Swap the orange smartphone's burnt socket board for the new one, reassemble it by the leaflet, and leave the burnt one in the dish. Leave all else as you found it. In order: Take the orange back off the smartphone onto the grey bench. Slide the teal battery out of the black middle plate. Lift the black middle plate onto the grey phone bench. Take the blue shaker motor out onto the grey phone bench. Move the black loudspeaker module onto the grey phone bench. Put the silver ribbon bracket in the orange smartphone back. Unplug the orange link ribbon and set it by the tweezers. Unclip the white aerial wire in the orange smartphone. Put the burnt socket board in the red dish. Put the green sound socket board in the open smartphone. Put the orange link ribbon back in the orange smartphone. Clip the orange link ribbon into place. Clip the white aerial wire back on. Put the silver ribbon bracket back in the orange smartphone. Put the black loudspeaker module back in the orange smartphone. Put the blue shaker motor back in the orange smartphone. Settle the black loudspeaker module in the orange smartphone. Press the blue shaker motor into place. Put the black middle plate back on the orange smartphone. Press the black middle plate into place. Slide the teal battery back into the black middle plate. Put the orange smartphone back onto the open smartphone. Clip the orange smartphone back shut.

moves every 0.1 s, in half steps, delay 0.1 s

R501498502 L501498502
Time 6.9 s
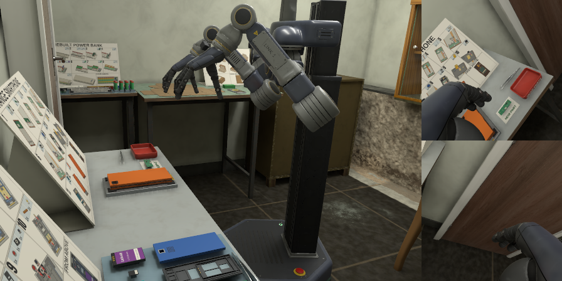C516 R475550579500600500400500499096t515488623i521606624m504606625r487607622l472604602e556551576 L494539494500600500600500500096t515512623i521394624m504394625r487393622l472396602e569541467

hold
R499494503499500503500
R495484506496498505500e490504502
R489474508494496509500e476504504
R484466511495494513500e470506506
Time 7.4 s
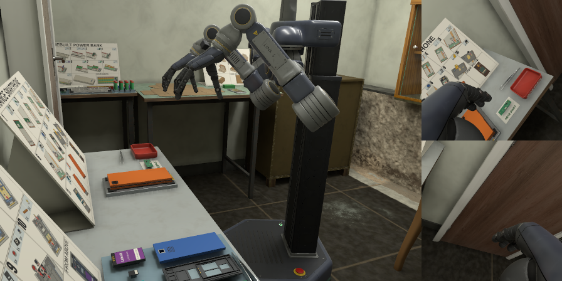C516 R474548579498600499400498499096t515488623i521606624m504606625r487607622l472604602e555551576 L494539494500600500600500500096t515512623i521394624m504394625r487393622l472396602e569541467

R480458514493492517500e467510508
R480448516493490522500e458508512
R481438518494486526500e450508515
R481432518496484529500e445510519
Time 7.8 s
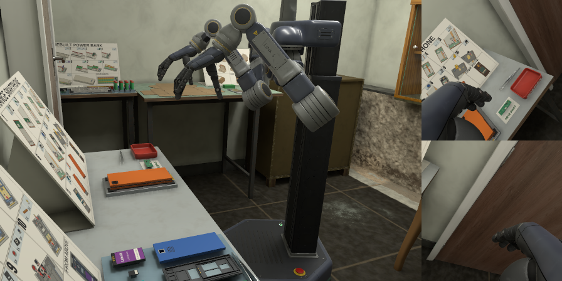C516 R469539582486599494401485493096t515488623i521606624m504606625r487607622l472604602e547553578 L494539494500600500600500500096t515512623i521394624m504394625r487393622l472396602e569541467

R485426520500482534500e439508525
R492420520503478539500e435512533
R500420517507476541500e433512540
R510424515515472543500e432512545
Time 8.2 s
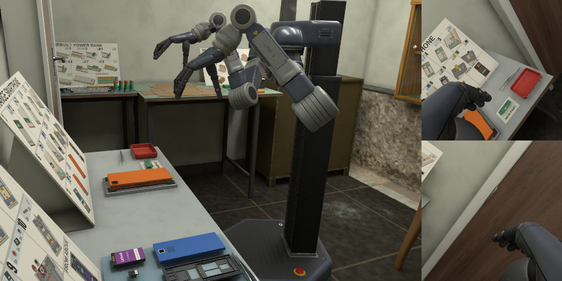C516 R465522585462592490410461479096t515488623i521606624m504606625r487607622l472604602e534555583 L494539494500600500600500500096t515512623i521394624m504394625r487393622l472396602e569541467

R520430511522470546500e430512553
R529438504529468548500e431514562
R535450495536466548500e434512570
R536464485540466543500e436508576
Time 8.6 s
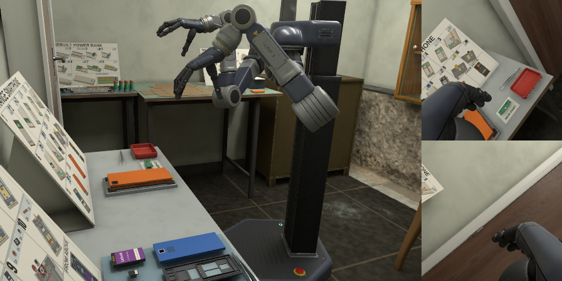C516 R467506587434575492436439453096t515488623i521606624m504606625r487607622l472604602e518558595 L494539494500600500600500500096t515512623i521394624m504394625r487393622l472396602e569541467

R525478473541466538500e438502582
R510492462539466529500e440496585
R494508456537468518500e445490589
R485526457535470508500e451486595
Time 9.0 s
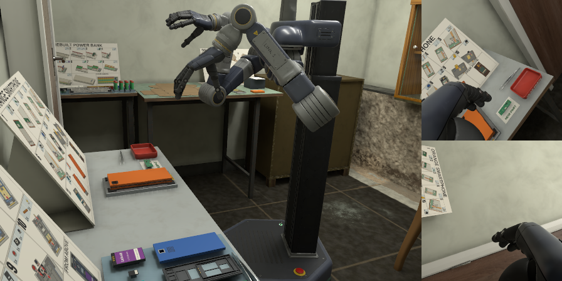C516 R472500582418556494467443425096t515488623i521606624m504606625r487607622l472604602e504558613 L494539494500600500600500500096t515512623i521394624m504394625r487393622l472396602e569541467

R482544467533472499500e459484599
R480560478532474490500e468484600
R477576492529476482500e478484605
R477588506526480475500e486484607
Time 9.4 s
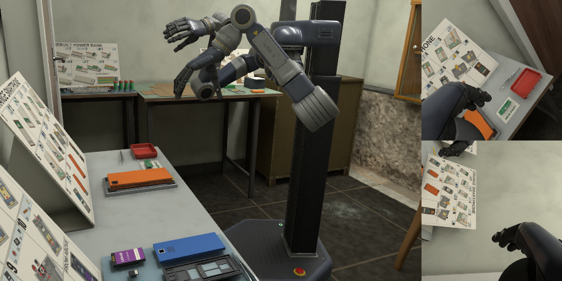C516 R468510573418557491489469406096t515488623i521606624m504606625r487607622l472604602e495554634 L494539494500600500600500500096t515512623i521394624m504394625r487393622l472396602e569541467

R479596519523486470500e497484604
R483598531519490465500e505484601
R489596544517494461500e510482595
R493592553513498459500e517484588
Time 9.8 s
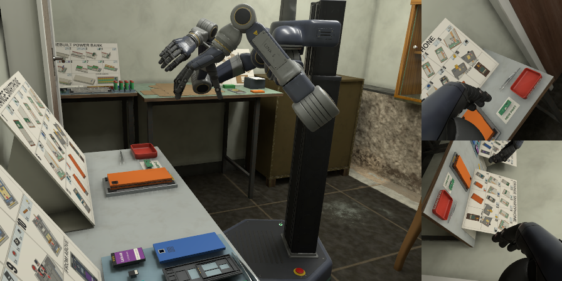C516 R464529575431572494496488401096t515488623i521606624m504606625r487607622l472604602e494551657 L494539494500600500600500500096t515512623i521394624m504394625r487393622l472396602e569541467

R496584557508502458500e524484583
R501576558505504458500e526484577
R507568559501508460500e530486567
R507558556498510462500e531488562
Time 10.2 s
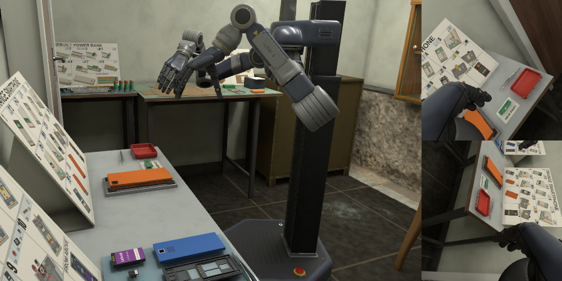C516 R463552589460592502494499400096t515488623i521606624m504606625r487607622l472604602e499547676 L494539494500600500600500500096t515512623i521394624m504394625r487393622l472396602e569541467

R508550553498510465500e529488553
R509542548497512471500e528490544
R510532542497512475500e525490536
R510526535497510478500e521492530
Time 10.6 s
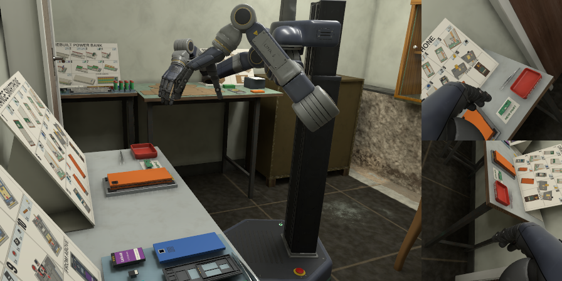C516 R466564600485599502485500401096t515488623i521606624m504606625r487607622l472604602e506545688 L494539494500600500600500500096t515512623i521394624m504394625r487393622l472396602e569541467

R507520527496508483500e518494522
R504512519498506490500e513496515
R504506512498504494500e506494508
hold
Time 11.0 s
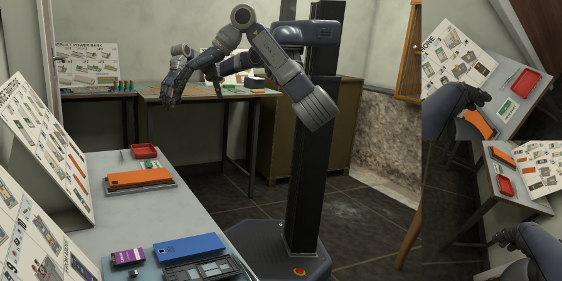C516 R467569606498600500479500402096t515488623i521606624m504606625r487607622l472604602e510543693 L494539494500600500600500500096t515512623i521394624m504394625r487393622l472396602e569541467

R502500503
R501500502500500500500
hold
R503498501
hold
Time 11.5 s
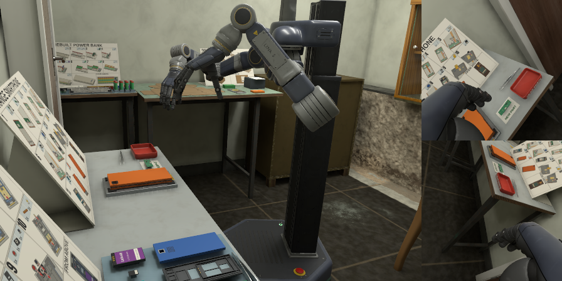C516 R468570607500600500478500402096t515488623i521606624m504606625r487607622l472604602e510543694 L494539494500600500600500500096t515512623i521394624m504394625r487393622l472396602e569541467

hold
R504498502
hold
R504498502
hold
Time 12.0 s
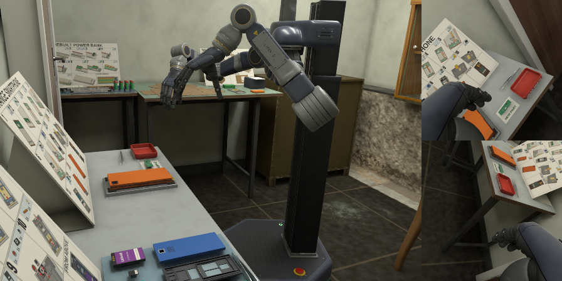C516 R468569607500600500478500402096t515488623i521606624m504606625r487607622l472604602e510543694 L494539494500600500600500500096t515512623i521394624m504394625r487393622l472396602e569541467

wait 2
Rr500497501
Ri501500500m501500500r500476499l501488505
Ri502500500m502500500r501442481l504457504
Rr502439455l507437481
Ri502500500r503460449l506449455
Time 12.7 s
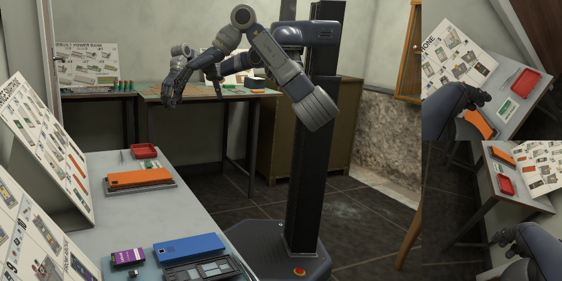C516 R468569607500600500478500402096t515488623i522605624m505606625r487580620l473589608e510543694 L494539494500600500600500500096t515512623i521394624m504394625r487393622l472396602e569541467

Rl503476457
hold
Rl500500494
Rr500500496l500500496
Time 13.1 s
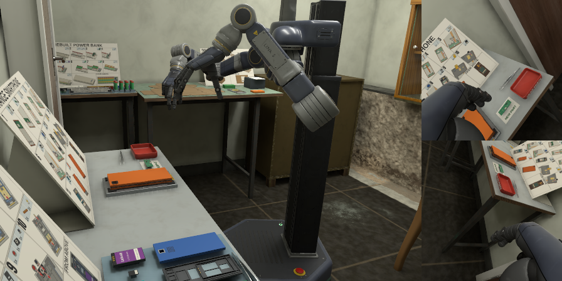C516 R468569607500600500478500402096t515488623i524605624m506606625r490540570l478539564e510543694 L494539494500600500600500500096t515512623i521394624m504394625r487393622l472396602e569541467

L502502503500504500500
Rr500500498 L505508507501514497500e501502502
Rr500500499 L505516511500524493500e503500501
L505524514502534492500e506502501
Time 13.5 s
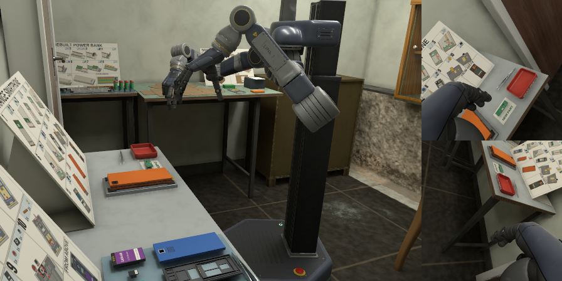C516 R468569607500600500478500402096t515488623i524605624m506606625r490540566l478539560e510543694 L494541495502600500600498493096t515512623i521394624m504394625r487393622l472396602e570542467

L507528517504544492500e507504503
L506532520507550493500e504506502
L505532521509556496500e504506502
L506532523513560501500e507506503
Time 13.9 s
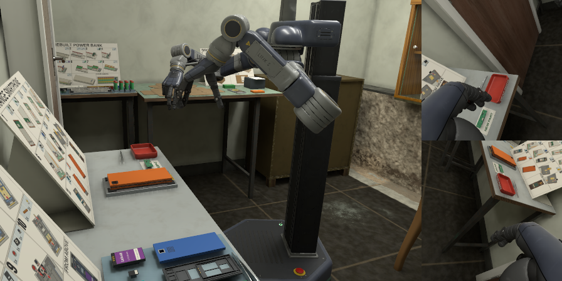C516 R468569607500600500478500402096t515488623i524605624m506606625r490540566l478539560e511543694 L495546498508600502593493464096t515512623i521394624m504394625r487393622l472396602e571542468

L506530523516560509500e508508504
L502528520519556514500e509508503
L498524518520550518500e509506503
L497520517520544522500e508508504
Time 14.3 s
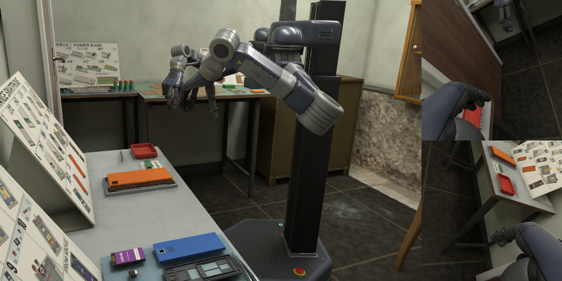C516 R468569607500600500478500402096t515488623i524605624m506606625r490540566l478539560e511543694 L495554504504599512565506424096t515512623i521394624m504394625r487393622l472396602e573544469

L496516515520538522500e507506503
L494512512518530522500e504504502
L494510509515522521500e504504502
L496506505511514516500e504504502
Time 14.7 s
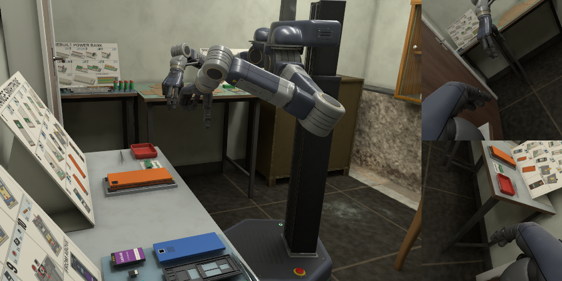C516 R468569607500600500478500402096t515488623i524605624m506606625r490540566l478539560e511543694 L493557507493596527540527412096t515512623i521394624m504394625r487393622l472396602e574545469

L498502504507508510500
L499502503503504505500e500500500
hold
hold
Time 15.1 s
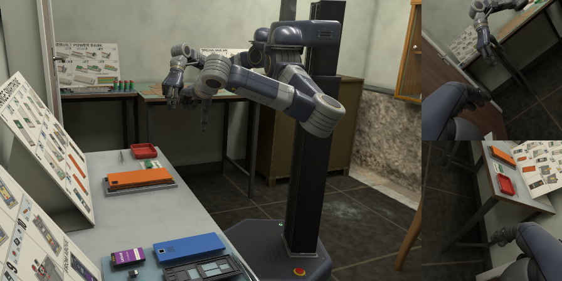C516 R468569607500600500478500402096t515488623i524605624m506606625r490540566l478539560e511543694 L492559508488594532533534412096t515512623i521394624m504394625r487393622l472396602e575546470

hold
hold
L504496502
hold
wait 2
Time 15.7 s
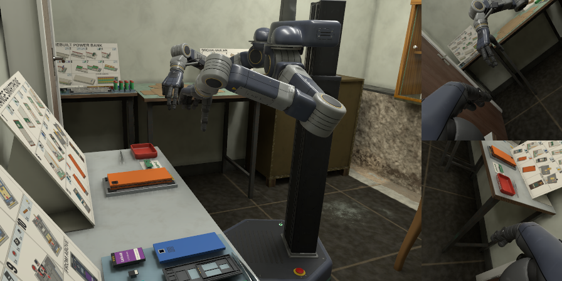C516 R468569607500600500478500402096t515488623i524605624m506606625r490540566l478539560e510543694 L493558508488594532533534412096t515512623i521394624m504394625r487393622l472396602e575545470

Lt505497501i500497499m500499500
Lt534476502i501487494m500492499r500497499
Lt557446489i503478488m500478495r499488496l498496497
Lt554419469i505468477m500465486r497475488l494493495
Lt517410453i505474479m500468483r496472483l491487489
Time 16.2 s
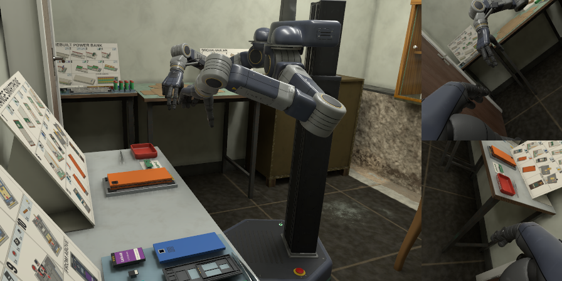C516 R468569607500600500478500402096t515488623i524605624m506606625r490540566l478539560e511543694 L493558508488594532533534412086t560480621i523379617m504379623r487386619l471395602e575545470

Lt488432460m500479486l490484486
Li501494493m500489491r498490492l493488489
Lt490490495i499501501m500496497
Lt495505506i493522517m500521513r500508506l499500499
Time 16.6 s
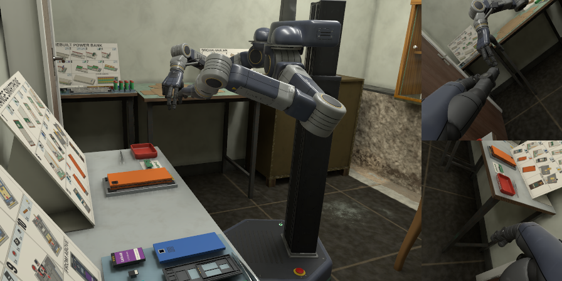C516 R468569607500600500478500402096t515488623i524605624m506606625r490540566l478539560e511543694 L493558508488594532533534412029t562400576i526361602m504351606r483361604l461380590e575545470

Lt492520512i490554526m500570516r502548518l502522513
Lt481533511i493577520m502599484r505588497l510562511
Lt470543501i497568507m502581456r506587460l516577481
Lt471538493i500540497m503539453r505553450l513557460
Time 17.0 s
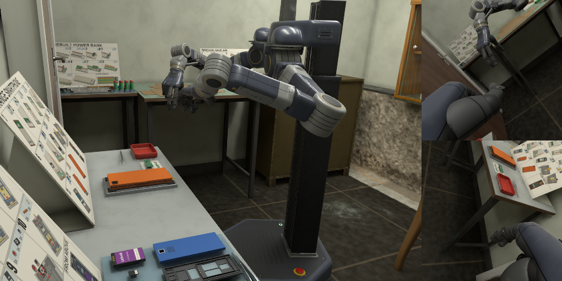C516 R468569607500600500478500402096t515488623i524605624m506606625r490540566l478539560e511543694 L493558508488594532533534412000t552416588i517410628m503417622r485408620l464404603e575545470

Lt479526492l509523460
Lt489512495i500504499
Lt495502496r500500494l501500494
Lt499501498i500501500r500499495 B501502501
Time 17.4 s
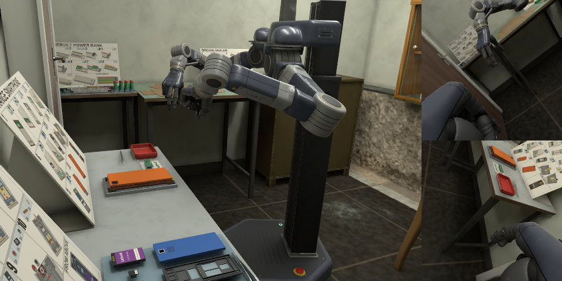C516 R468569607500600500478500402096t515488623i524605624m506606625r490540566l478539560e511543694 L493558508488594532533534412000t523455582i517451625m506456575r490461571l477462561e575545470

Lt499501499i500501500 B502508504
B504517508
B506526512
B508534516
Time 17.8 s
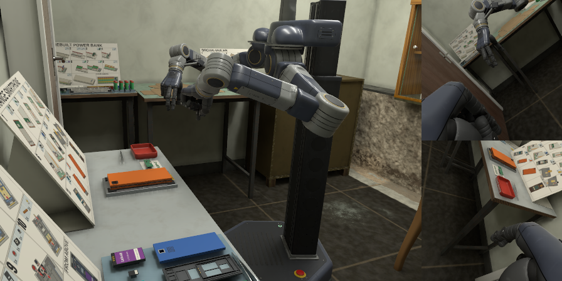C516 R467569601500600499480499402096t515488623i524605624m506606625r490540566l478539560e508543690 L493558503488594531534534412000t522456581i517452625m506456575r490460566l478461560e576545466

B510542520
B512548523
B513553525
B513558528
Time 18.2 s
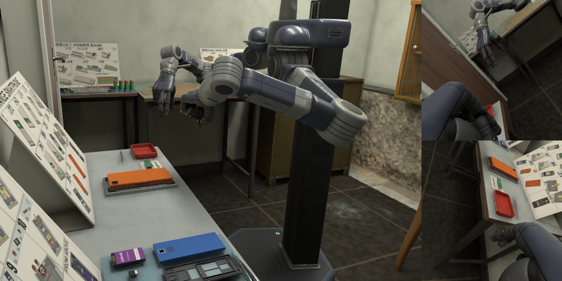C516 R463569578500600500485500401096t515488623i524605624m506606625r490540566l478539560e499543667 L494558481486594531539534414000t521456581i517452625m506456575r490460566l478461560e579545448

B514562530
B515565530
B515566531
B515565531
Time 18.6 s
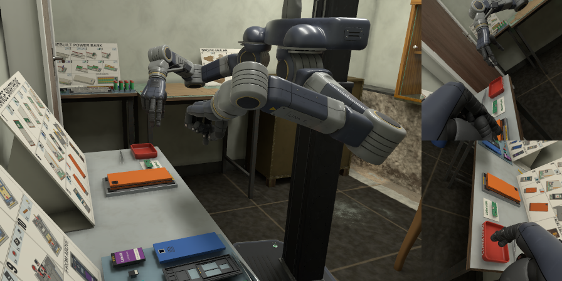C516 R458569534500600500495500400096t515488623i524605624m506606625r490540566l478539560e487543633 L500558441483594529547534419000t521456581i517452625m506456575r490460566l478461560e586545421

B514564531
B514562529
R502498503 B513558527
B513553525
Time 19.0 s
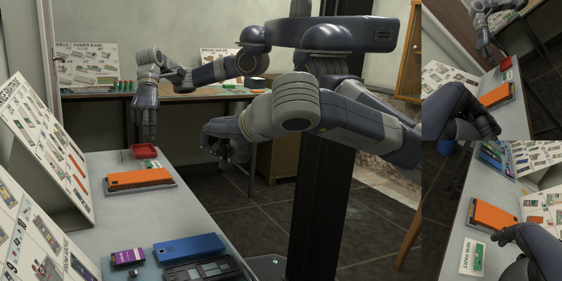C516 R459569494500600500504500400096t515488623i524605624m506606625r490540566l478539560e477543595 L508558406480594528555534424000t521456581i517452625m506456575r490460566l478461560e597545394

B511547523
B510540520
B508533516
B506525512
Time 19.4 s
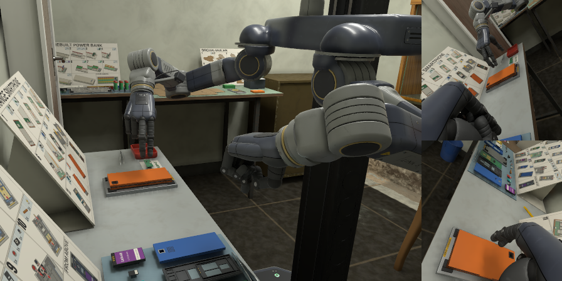C516 R461569466500600500511500401096t515488623i524605624m506606625r490540566l478539560e473543566 L516558381478594527560534428000t521456581i517452625m506456575r490460566l478461560e606545374

B504517508
B502508504
hold
hold
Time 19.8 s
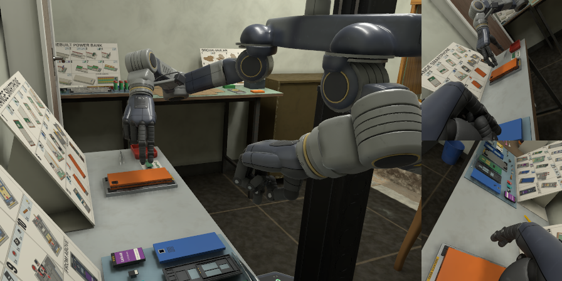C516 R462569458500600500513500401096t515488623i524605624m506606625r490540566l478539560e472543555 L519558374478594526561534429000t521456581i517452625m506456575r490460566l478461560e610545366

R495508506501500502500t500505501i500494501m500495500
R488520504
R482530505502498503500m500495500
R477536509503498505500t500505501i500498500m500499500
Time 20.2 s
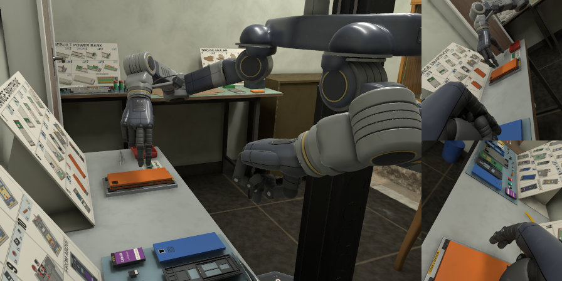C516 R460572459499600501513501401094t515492624i524600625m506602625r490540566l478539560e472544555 L519558374478594526561534429000t521456581i517452625m506456575r490460566l478461560e610545367

R478536510502500506500t500501500i500501500m500498500
R480532509502500506500i500501500
R484524509
R490516507501500502500
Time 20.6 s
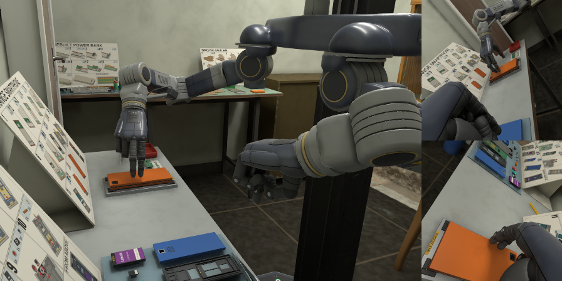C516 R455580461495600503514504401091t515494624i524600625m506600625r490540566l478539560e473547555 L519558374478594526561534429000t521456581i517452625m506456575r490460566l478461560e610545367

R493510505501500502500i500499500
R495506503
hold
hold
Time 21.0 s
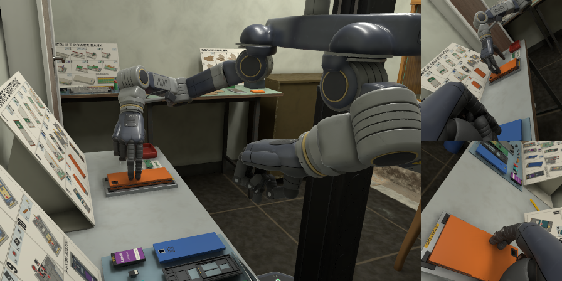C516 R454582461495600503514504401091t515494624i524599625m507600625r490540566l478539560e474548556 L519558374478594526561534429000t521456581i517452625m506456575r490460566l478461560e610545367

hold
R498496494
R497490482e484482484
R497494468
R498502462
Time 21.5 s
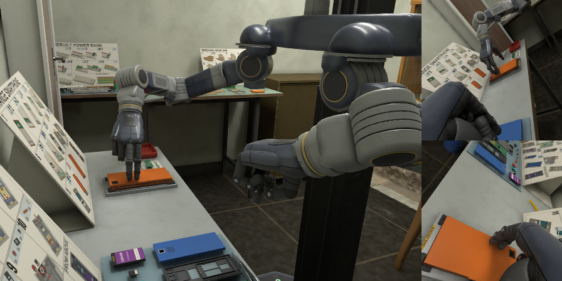C516 R453581459495600503514504401091t515494624i524599625m506600625r490540566l478539560e472547554 L519558374478594526561534429000t521456581i517452625m506456575r490460566l478461560e610546367

R499512474
R502518492
R501518502
R499512503
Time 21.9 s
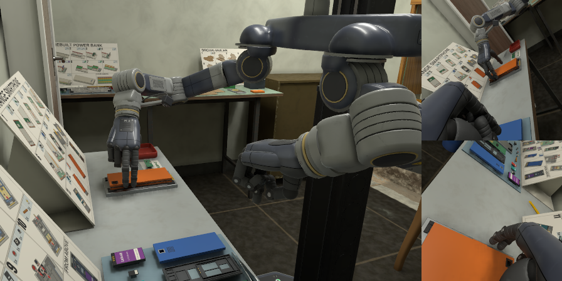C516 R452583453495600504514505401091t515494624i524599625m506600625r490540566l478539560e471547549 L519558374478594526561534429000t521456581i517452625m506456575r490460566l478461560e610545367

hold
hold
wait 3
R501500502
hold
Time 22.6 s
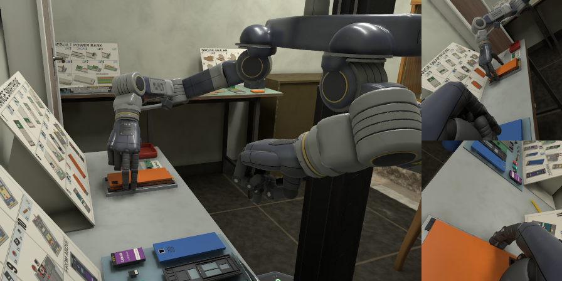C516 R452585453495600504514504401091t515494624i524599625m506600625r490540566l478539560e471548549 L519558374478594526561534429000t521456581i517452625m506456575r490460566l478461560e610546367

hold
hold
R503500501501500502500m501500500
hold
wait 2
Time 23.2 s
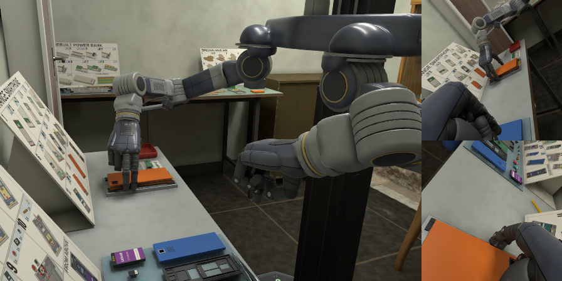C516 R452585453494600504514505401091t515494624i524599625m506600625r490540566l478539560e471548549 L519558374478594526561534429000t521456581i517452625m506456575r490460566l478461560e610545367

Rt500506500i500495500m500495500
hold
Rt500506500i500495500m500495500
Rt500506500i500495500m500494500
Rt500506500i500495500m500495500
Rt500506500i500495500m500499500
Rt500501500i500495500
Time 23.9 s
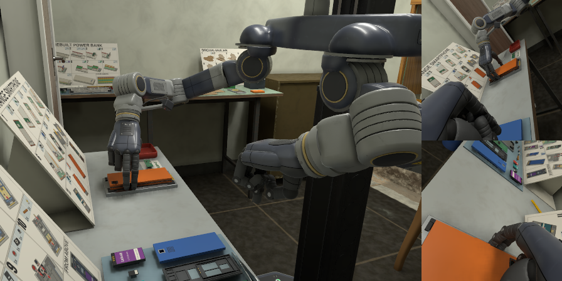C516 R452585453494600504514505401076t515502624i524592625m507594625r490540566l478539560e471548549 L519558374478594526561534429000t521456581i517452625m506456575r490460566l478461560e610546367

Ri500494500
R499500503
Rt500509500i500497500m500496500
Rt501525499i499490501m500489500r500501498l501501498
Rt502539495i498482500m499482499r500500497
Rt503542493i498479499m499480498r500500497l501501497
Ri498478498m499478497r500500497l501500497
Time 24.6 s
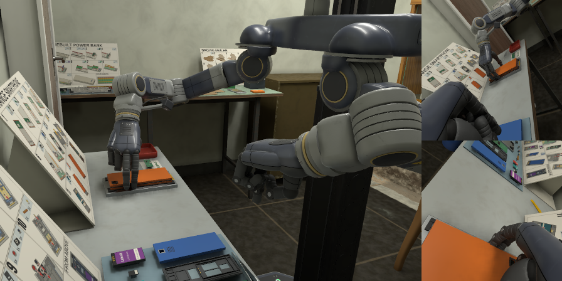C516 R452585453494600504514505401072t514505624i524590625m507594625r490540564l479539559e471548549 L519558374478594526561534429000t521456581i517452625m506456575r490460566l478461560e610545367

Rt504541492i498478498r500500497
Rr500500497l500500498
Rt505541492r500500497l500500498
hold
Rr500501497l500501498
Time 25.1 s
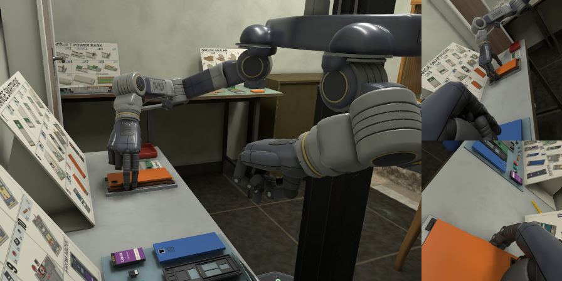C516 R452585453494600504515504401070t514506624i524589625m507593625r490540560l479540555e471548549 L519558374478594526561534429000t521456581i517452625m506456575r490460566l478461560e610545367

hold
Rl500501498
hold
Rr499501499l500501498
Rt503521498i499489500m499489499r500501499l500500499
Rt499500500i500500501m500499500r500500501l500500501
Rt500499500i500502500m500501500r500499501
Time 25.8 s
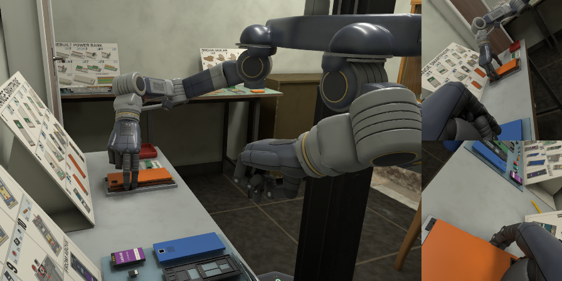C516 R452585453494600504515504401071t514505624i524589625m507593625r490542557l478541551e471548549 L519558374478594526561534429000t521456581i517452625m506456575r490460566l478461560e610545367

Rt500498500i500503500m500503500
R501500502t500498500i500504500m500504500
Rt500491500i500508500m500508500r500500502l500500501
Rt501489499i499511499m500509500r500499503l501499504
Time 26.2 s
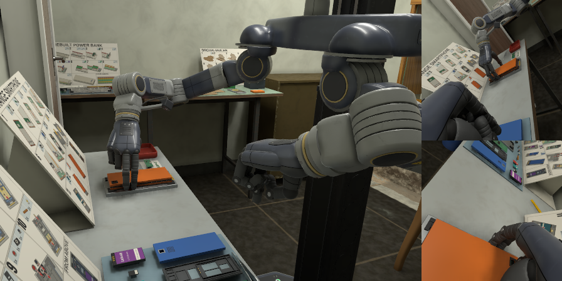C516 R452585453494600504514505401079t514502624i524594625m507597625r490541558l478541553e471548549 L519558374478594526561534429000t521456581i517452625m506456575r490460566l478461560e610545367

Rt501492500i499505500m499507500r500500505l500499503
Rt501498500m499501500r500500504l500500503
Rm499496500r500501503l500500502
R504498502499496498500r500500502
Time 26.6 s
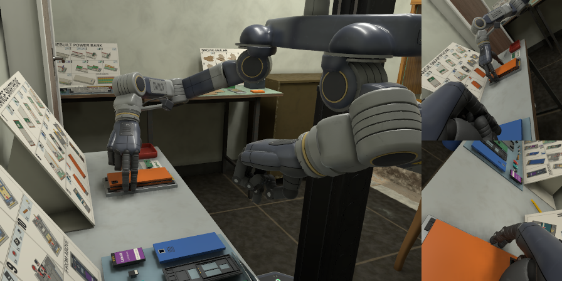C516 R452585453494600504514505401095t515492624i523601625m506604625r490540563l478540556e471548549 L519558374478594526561534429000t521456581i517452625m506456575r490460566l478461560e610546367

R508498504498490497500r500500502l500500502
R513498508497484495500r500500502
R517496510495478493500l500500501
R517496510495478493500l501499501
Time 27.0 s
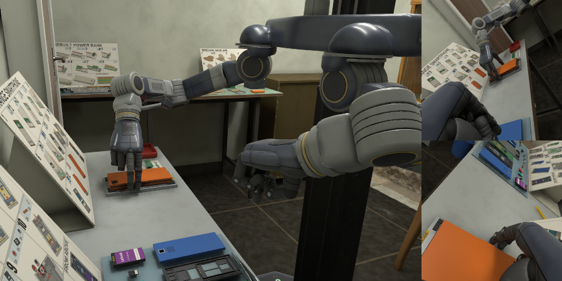C516 R454585454496600502523503403092t515493624i523600625m506600625r490540565l478540558e471549549 L519558374478594526561534429000t521456581i517452625m506456575r490460566l478461560e610545367

R513496508495480493500
R509498506497486495500
hold
hold
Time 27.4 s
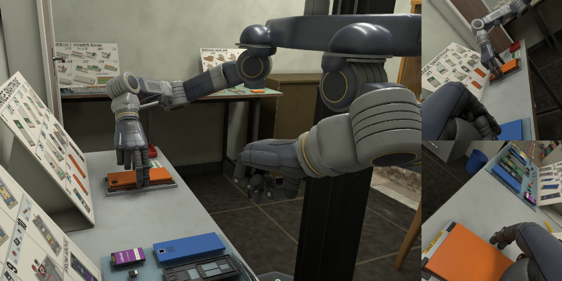C516 R457584455500600499535499406092t515493624i523600625m506600625r490540566l479539559e472550549 L519558374478594526561534429000t521456581i517452625m506456575r490460566l478461560e610546367

hold
Rt500506500i500495500m500494500
hold
Rm500494500
Rt500505500i500496500m500495500
Rt500506500i500496500m500495500
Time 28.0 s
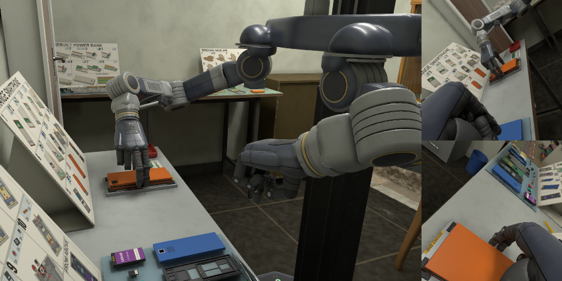C516 R457585455501600499535499406081t515499624i523595626m506595625r490540566l479539559e472550549 L519558374478594526561534429000t521456581i517452625m506456575r490460566l478461560e610546367

Rt500506500i500496500m500495500
Rt500502500i500496500m501500500
Rt500505500i500499500m500498500
Rt500511501i500496501m500495500r500500497l500500498
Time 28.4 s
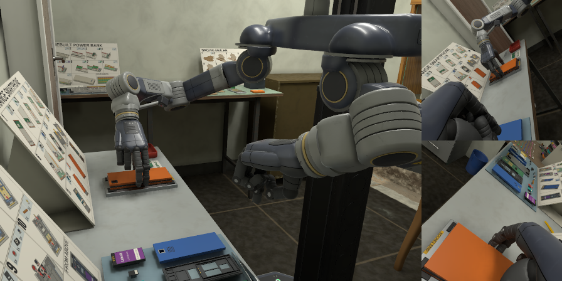C516 R457585455501600499535499406075t515502624i523592625m506592625r490540566l479539559e472550548 L519558374478594526561534429000t521456581i517452625m506456575r490460566l478461560e610546367

Rt501516501i500494501m500492500
Ri500493501l501500497
Ri500492500m500491499r500500497
Rt500514499l501501498
